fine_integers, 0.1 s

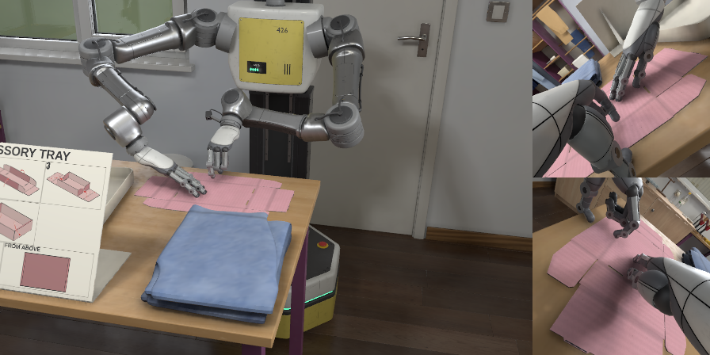R 617 -205 -19, 1 1 -100, 1 100 1, 40, tips 31 107 98, 29 157 103, 5 171 103, -19 158 103. L 512 -83 8, 21 -1 -98, -98 6 -21, 29, tips 15 -20 121, 16 -82 124, 7 -47 81, -11 -43 72. Base. Camera 2023 365 716, -89 -18 -41, -20 98 1
61653,-20504,-1864,206,31342,97,4004,3119,10736,9776,2896,15661,10266,478,17060,10319,-1939,15819,10294,51239,-8343,838,-20516,21759,-2261,2858,1469,-1975,12148,1633,-8215,12369,659,-4692,8062,-1063,-4349,7178,0,0,0

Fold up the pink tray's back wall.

61288,-20569,-2866,173,31435,-784,3746,3019,10436,10176,2899,15374,10645,478,16260,11319,-1839,15419,10694,52267,-8044,559,-20496,21734,-2266,3019,1469,-1775,12244,1663,-8236,12379,660,-4665,8056,-1085,-4349,7125,1,-1,-3
